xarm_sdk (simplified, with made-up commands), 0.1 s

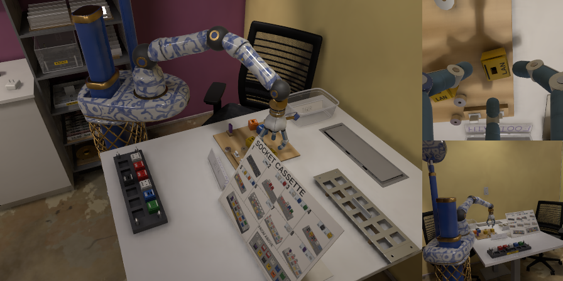R 637 -178 90, 0 -1 -100, -7 -100 1, 54, tips 0 -35 146, 31 17 147, -30 18 146. Base. Camera 578 -1227 962, -15 75 -64, 98 18 -2
arm.set_servo_cartesian([637.2, -177.8, 90.2, 179.5, 0.1, -4.1])
arm.set_gripper_position(326)
arm.move_thumb(0.0, -35.1, 146.2)
arm.move_index(30.6, 17.3, 146.6)
arm.move_middle(-30.5, 17.9, 146.2)
base.move(0.0, 0.0, 0.0)

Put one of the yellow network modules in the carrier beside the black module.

arm.set_servo_cartesian([637.3, -178.8, 88.0, 179.5, 0.0, -4.2])
arm.move_index(30.4, 16.7, 146.6)
arm.move_middle(-30.6, 18.1, 146.2)
base.move(0.1, 0.0, 0.0)
